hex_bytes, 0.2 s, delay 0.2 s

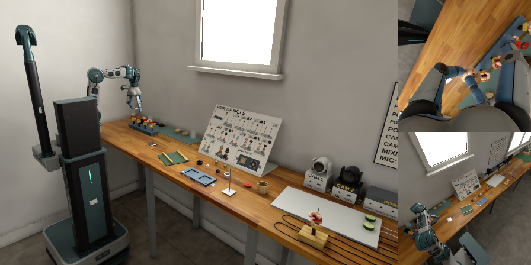R -482 456 1876, -6 100 3, 80 3 60, 9, tips 0 -14 156, 102 0 154, 0 15 157, -102 0 153. Base. Camera 1558, 1 33 94, 100 -2 0

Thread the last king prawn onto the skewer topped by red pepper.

800800800800800800FFF800800800800800800800800800800800800943800805
